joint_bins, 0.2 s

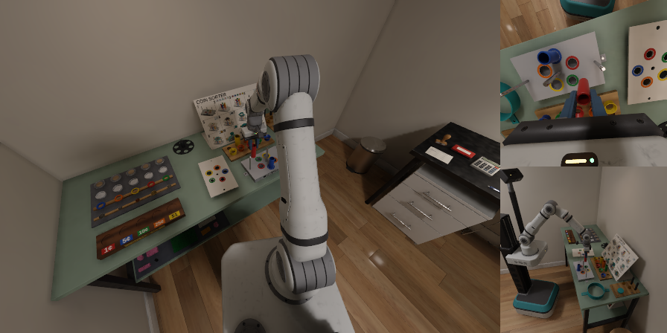R joints -3 36 97 0 47 -10, 621 33 145, 0 1 -100, -23 97 1, 24. Torso joints 522. Base. Camera 0 139 748, 63 -9 -77, -14 -99 0

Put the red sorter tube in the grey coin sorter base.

137 121 148 128 115 118 48 128 128 128 128
